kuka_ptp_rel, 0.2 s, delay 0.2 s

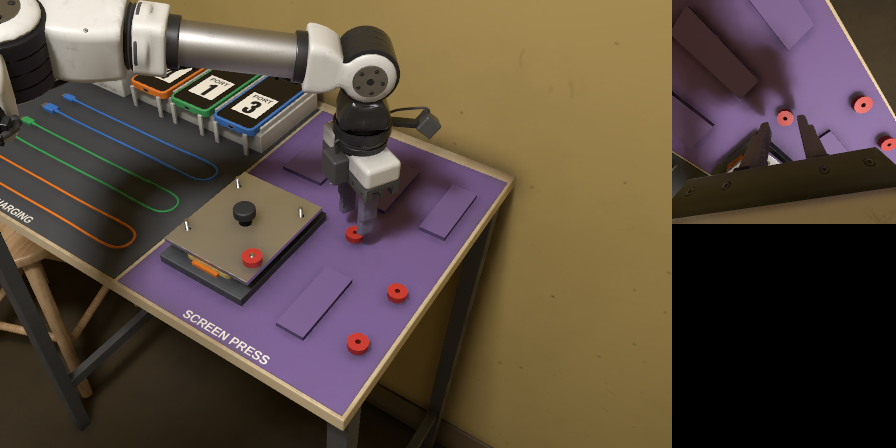R joints -35 101 98 93 80 81 -23, 778 -99 897, 1 1 -100, -54 -84 -1, 37. Torso joints 624. Base. Camera 217 -361 1471, 64 33 -69, 48 -88 3

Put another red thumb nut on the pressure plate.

PTP_REL {A1 0.02, A2 -0.37, A3 0.36, A4 0.12, A5 0.39, A6 -0.37, A7 -0.13}
